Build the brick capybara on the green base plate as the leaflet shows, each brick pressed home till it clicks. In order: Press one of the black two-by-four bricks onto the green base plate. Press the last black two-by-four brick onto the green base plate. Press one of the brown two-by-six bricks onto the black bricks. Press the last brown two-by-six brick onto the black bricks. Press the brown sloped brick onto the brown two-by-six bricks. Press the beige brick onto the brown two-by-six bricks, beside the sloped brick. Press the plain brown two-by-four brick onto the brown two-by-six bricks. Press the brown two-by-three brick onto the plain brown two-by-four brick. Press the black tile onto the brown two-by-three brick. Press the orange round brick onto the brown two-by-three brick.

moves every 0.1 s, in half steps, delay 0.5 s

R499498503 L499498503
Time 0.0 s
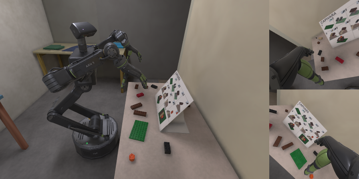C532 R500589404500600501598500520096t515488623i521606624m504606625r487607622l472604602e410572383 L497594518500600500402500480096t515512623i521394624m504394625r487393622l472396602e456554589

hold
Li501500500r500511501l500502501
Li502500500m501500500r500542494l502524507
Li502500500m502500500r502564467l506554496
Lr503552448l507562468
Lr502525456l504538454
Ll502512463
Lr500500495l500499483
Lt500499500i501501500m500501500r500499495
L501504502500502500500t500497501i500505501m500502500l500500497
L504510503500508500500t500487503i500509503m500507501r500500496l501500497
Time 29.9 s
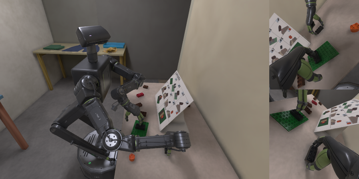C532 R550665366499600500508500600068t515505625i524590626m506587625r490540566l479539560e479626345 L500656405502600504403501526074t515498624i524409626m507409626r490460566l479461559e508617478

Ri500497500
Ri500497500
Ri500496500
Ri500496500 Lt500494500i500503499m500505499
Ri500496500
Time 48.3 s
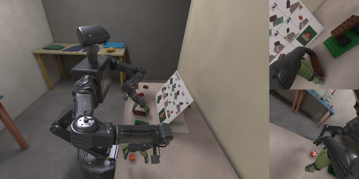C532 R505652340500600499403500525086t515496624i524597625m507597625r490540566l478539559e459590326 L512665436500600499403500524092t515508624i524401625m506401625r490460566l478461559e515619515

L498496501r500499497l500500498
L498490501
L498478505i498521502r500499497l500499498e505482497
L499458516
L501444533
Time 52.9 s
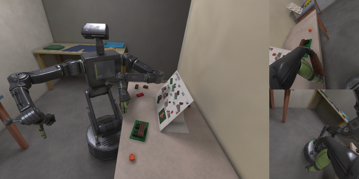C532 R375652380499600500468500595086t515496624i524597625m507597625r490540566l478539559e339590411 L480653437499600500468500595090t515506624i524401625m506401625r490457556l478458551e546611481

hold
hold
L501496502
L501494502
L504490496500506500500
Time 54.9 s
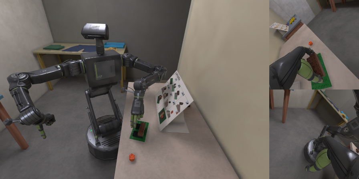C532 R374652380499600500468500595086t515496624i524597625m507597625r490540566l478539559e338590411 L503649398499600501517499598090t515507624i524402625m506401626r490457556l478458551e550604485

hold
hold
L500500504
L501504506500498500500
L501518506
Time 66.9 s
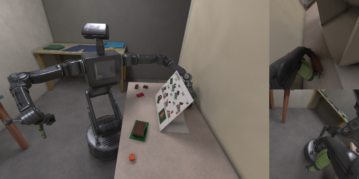C532 R375652380499600500468500595086t515496624i524597625m507597625r490540566l478539559e339590411 L611666469499600500482500598058t515491624i524419625m506419625r490460563l479461557e561596545

L496478578500518500500
L493480593500510500500r500499498l500499498
L488480602
L480478604501498502500
L469472598501494502500r499499499
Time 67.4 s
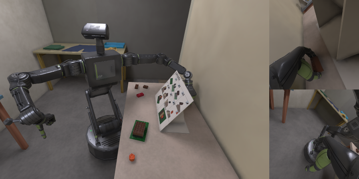C532 R375652380499600500468500595086t515496624i524597625m507597625r490540566l478539559e339590411 L611662475499600500494500600058t515491624i524419625m506419625r490459559l478460553e560595549

Re499500498 L457466593501490502500e442504589
L448462588500486500500
L438462573500488500500
L428462558
L419460538501502502500
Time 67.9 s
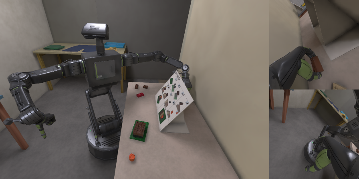C532 R375652380499600500468500595086t515496624i524597625m507597625r490540566l478539559e339590411 L608657501499600500499500600058t515491624i524419625m506419625r490458556l478458551e550594570

L409460519501508502500
L401460507501512502500
L398460502499512503500
L402460495499512503500e445502529
L406464486499512503500
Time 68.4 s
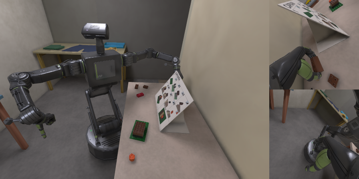C532 R375652380499600500468500595086t515496624i524597625m507597625r490540566l478539559e339590411 L594648520500600500491500600058t515491624i524419625m506419625r489458556l478458551e535594587

L419474467
L433484442
L448492419
L458500402500496500500
L462504396500492500500e570486461
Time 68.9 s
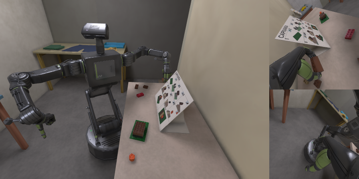C532 R374652380499600500468500595086t515496624i524597625m507597625r490540566l478539559e339590411 L565636523500600500501500600058t515491624i524419625m506419625r489458556l478458551e515593600

L461502394498492501500e580494449
L461502394498492501500
L462502396498490501500
L463504398499486503500
L463506398499480503500
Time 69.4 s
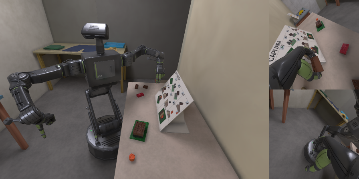C532 R374652380499600500468500595086t515496624i524597625m507597625r490540566l478539559e339590411 L549634504500600501500499600058t515491624i524419625m506419625r489458556l478458551e525589595

L463508398500472500500
L463508400500466500500
L463508400498462501500
L464510402498460501500t501465493r500499500e540526337
L465510403500460500500
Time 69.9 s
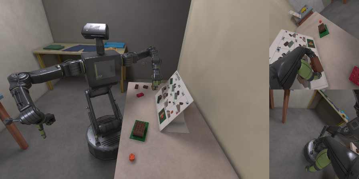C532 R374652380499600500468500595086t515496624i524597625m507597625r490540566l478539559e339590411 L539635479499600501492499600058t515491624i524419625m506419625r489458556l478458551e544589578

L464508402499460498500
L463508402500462500500
L463510404500462500500
L463508404500462500500
L463508404499462498500
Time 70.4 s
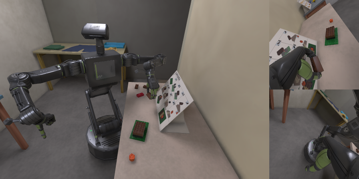C532 R375652380499600500468500595086t515496624i524597625m507597625r490540566l478539559e338591411 L529638449499600500458499591057t515491624i524419625m506419625r490457556l478458551e563598530

L463508404499462498500
L464508406498462501500
L465510408498464501500
L468512409499464498500e415494410
L472518418499466498500e417480423
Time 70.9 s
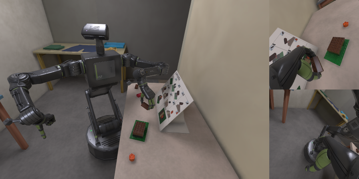C532 R374652380499600500468500595086t515496624i524597625m507597625r490540566l478539559e338591411 L520641421499600500428499570057t515491624i524419625m506419625r490457556l478458551e554602490

L480526434497468499500e426486441
L489534456498476501500e442506460
L497532477498484501500e466512481
L503522492497492499500
hold
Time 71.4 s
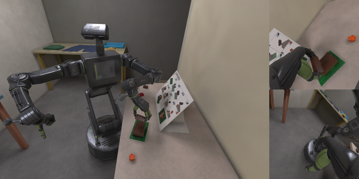C532 R374652380499600500468500595086t515496624i524597625m507597625r490540566l478539559e338590411 L510644395500600501408500540057t515491624i524419625m506419625r490457556l478458551e532601464

hold
hold
hold
hold
L502498504
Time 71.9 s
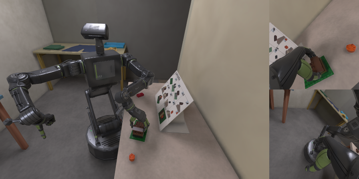C532 R374652380499600500468500595086t515496624i524597625m507597625r490540566l478539559e338590411 L508652386500600500403500524057t515491624i524419625m506419625r490457556l478458551e523603459

L503498505
hold
hold
hold
hold
L501502502
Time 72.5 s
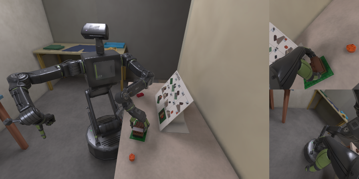C532 R374652380499600500468500595086t515496624i524597625m507597625r490540566l478539559e338590411 L508652386500600499403500524057t515491624i524419625m506419625r490457556l478458551e524603459

L501504502
L499506503
L499506503
L501504502
L501502502
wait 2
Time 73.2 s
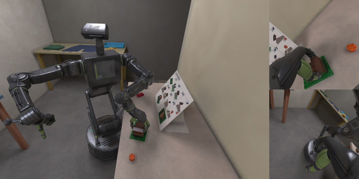C532 R374652380499600500468500595086t515496624i524597625m507597625r490540566l478539559e338590411 L508653386500600500403500524057t515491624i524419625m506419625r490457556l478458551e524604459

L501508502t503463493i499520497m500519495
L501516502
L502522504
L501530502t504462492m500519495
L501536502
L501540502
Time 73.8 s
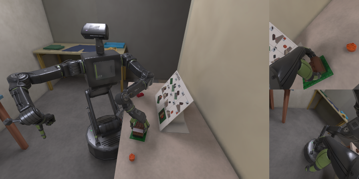C532 R374652380499600500468500595086t515496624i524597625m507597625r490540566l478539559e338590411 L508654386500600499403501524057t515491624i524419625m506419625r490457556l478458551e524604459

L501542502504500503500
L499544503
hold
hold
L499530503t501480498i499510499m500509499
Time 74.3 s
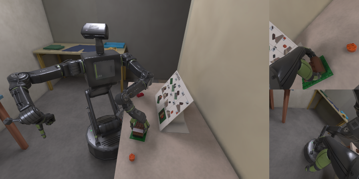C532 R374652380499600500468500595086t515496624i524597625m507597625r490540566l478539559e339590411 L508654386501600498403501524057t514492624i524420625m506420624r490457556l478458551e523605459

L499516503t501500500i500501500m500501500
L499508503t500502500i500498500m500498500
L497500504t500504500i500496500m500496500
L497496504t500508500i500489500m500490501r500501502l500501501
L500492504t501506500i500489500m500489501r500500504l500500503
L502476504t501501500i500493500m500493500r500501504l500501504
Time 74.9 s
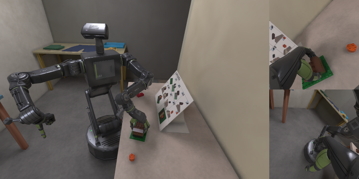C532 R374652380499600500468500595086t515496624i524597625m507597625r490540566l478539559e339590411 L508654386500600498403500524058t514493624i524420625m506420624r490457556l478458551e523605459

L502460504i500499500m500498500r501503504l501503504
L497462504r500502504l501502504
L491474504r500502504l501501504
L475488508t500499500r500500502e489488492
L458494510r500500502e484482490
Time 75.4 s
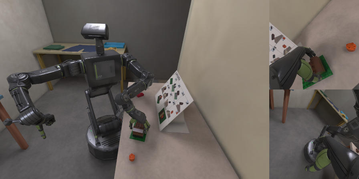C532 R374652380499600500468500595086t515496624i524597625m507597625r490540566l478539559e338590411 L508654386500600500403500524077t514501624i524408625m506409625r490458559l478459553e524604459

L454496512r500500502e480482487
L460498509r500500502e481480489
L475502508e487482493
L489504505e494488496
L497506504
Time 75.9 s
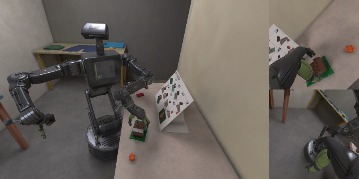C532 R374652380499600500468500595086t515496624i524597625m507597625r490540566l478539559e338590411 L504647387500600500403500524075t515498624i524409625m506408625r490460564l479461559e522600458

L501508502
L501514502
L501522502
L502528504t500500501
L502536504m501498502
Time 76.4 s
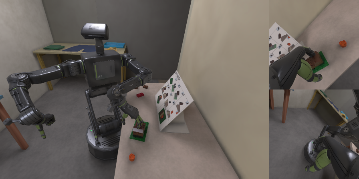C532 R374653380499600500468500595086t515496624i524597625m507597625r490540566l478539559e338591411 L497648389500600500403500524075t515498624i524409625m506408625r490460566l479461559e520597456

L502542504
L502546504m501497504
L503546501m501497505
L503546501m501496505
Lm501496506
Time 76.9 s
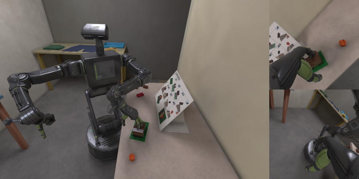C532 R374652380499600500468500595086t515496624i524597625m507597625r490540566l478539559e339591411 L497650389502600498403502524074t515498624i524409625m506410623r490460566l479461559e519598456

L504542503m501495506
L504526503m501494507
L502508504
L504488503m501493505
L504474503e508484503
